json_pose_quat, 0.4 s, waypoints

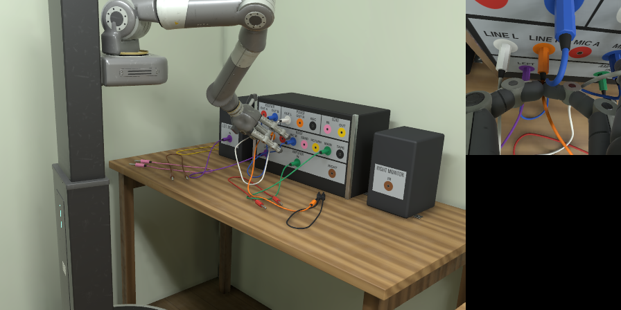R 593 59 146, 72 12 -68, 22 -97 7, 0, tips 0 -11 157, 30 100 174, 0 8 160, -30 100 174. Camera -420 -1528 599, 47 84 -27, 88 -48 3
{"arm": {"position": [0.593, 0.059, 0.146], "rotation": [0.014, -0.910, -0.114, -0.399], "gripper": 0.000, "thumb": [0.000, -0.011, 0.157], "index": [0.030, 0.100, 0.174], "middle": [0.000, 0.008, 0.160], "ring": [-0.030, 0.100, 0.174]}}

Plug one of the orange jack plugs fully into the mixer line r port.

{"arm": {"position": [0.577, 0.056, 0.149], "rotation": [0.010, -0.911, -0.116, -0.397], "gripper": 0.028, "thumb": [0.000, -0.028, 0.158], "index": [0.030, 0.125, 0.157], "middle": [0.000, 0.024, 0.160], "ring": [-0.030, 0.125, 0.157]}}
